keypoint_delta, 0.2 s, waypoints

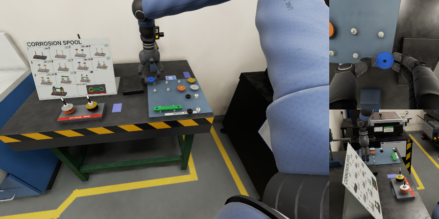R -81 471 762, 0 100 0, -99 0 -16, 41, tips 0 -32 176, 15 31 178, -15 32 178. Base. Camera 531, 0 69 72, 100 0 0

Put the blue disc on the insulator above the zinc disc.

R457479475486499498515500503t500510497i500493498m500492498
